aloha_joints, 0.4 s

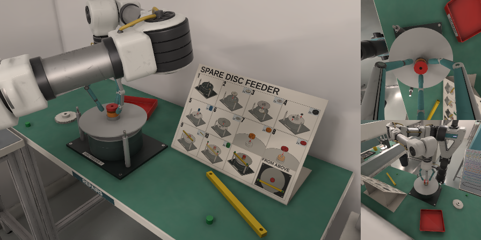R joints 104 34 -98 100 -81 88 -78, 481 -59 158, 0 0 -100, 79 -61 0, 50, tips 0 -31 199, 27 15 200, -27 16 199. Torso joints 367. Base. Camera -64 -774 627, 67 54 -51, 62 -78 0
[1.807, 0.599, -1.704, 1.745, -1.405, 1.528, -1.357, 0.29, 0.000, -0.031, 0.199, 0.027, 0.015, 0.200, -0.027, 0.016, 0.199, 0.367, 0.000, 0.000, 0.000]

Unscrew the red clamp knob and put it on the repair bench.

[1.853, 0.594, -1.765, 1.751, -1.378, 1.487, -0.310, 0.29, 0.000, -0.031, 0.199, 0.027, 0.015, 0.200, -0.027, 0.016, 0.199, 0.368, 0.000, 0.000, 0.000]
